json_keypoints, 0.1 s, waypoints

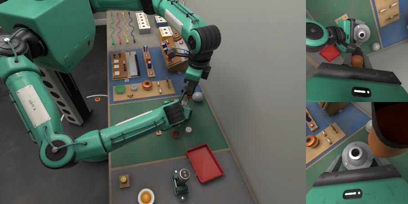R 674 -86 852, 2 70 -71, 100 -3 0, 98. L 708 -106 1014, 0 1 -100, 12 99 1, 29. Base. Camera 709 -579 1497, -19 59 -78, 95 32 0
{"right": {"points": [671.5, -170.0, 938.0, 615.0, -84.2, 852.5, 732.5, -87.9, 851.9]}, "left": {"points": [708.3, -107.3, 1133.5, 710.8, -81.9, 1013.7, 705.1, -130.4, 1013.3]}, "base": [0.0, 0.0, 0.000]}

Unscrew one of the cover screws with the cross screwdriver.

{"right": {"points": [671.5, -170.0, 938.4, 620.0, -84.4, 852.8, 727.5, -87.9, 852.4]}, "left": {"points": [709.3, -106.8, 1128.5, 710.1, -95.7, 1008.6, 707.7, -115.6, 1008.4]}, "base": [-0.1, 0.0, 0.000]}
